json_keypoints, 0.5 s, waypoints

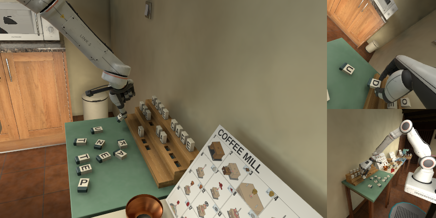R 644 198 103, 29 9 -95, 5 99 10, 13, tips 21 43 177, 22 89 178, 9 64 90, -14 60 81, -31 59 73. Base. Camera 423 -747 620, 36 81 -46, 93 -36 8
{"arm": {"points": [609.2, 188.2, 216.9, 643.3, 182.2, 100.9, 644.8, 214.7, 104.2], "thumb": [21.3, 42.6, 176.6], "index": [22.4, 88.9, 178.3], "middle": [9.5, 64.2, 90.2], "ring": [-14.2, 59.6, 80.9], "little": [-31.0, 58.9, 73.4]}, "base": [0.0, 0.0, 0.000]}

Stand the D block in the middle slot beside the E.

{"arm": {"points": [630.1, 132.0, 212.3, 713.8, 132.4, 125.7, 713.5, 152.3, 127.8], "thumb": [22.0, 51.7, 174.6], "index": [23.6, 79.6, 175.9], "middle": [9.4, 64.1, 90.0], "ring": [-14.3, 60.7, 79.6], "little": [-31.0, 58.8, 72.9]}}
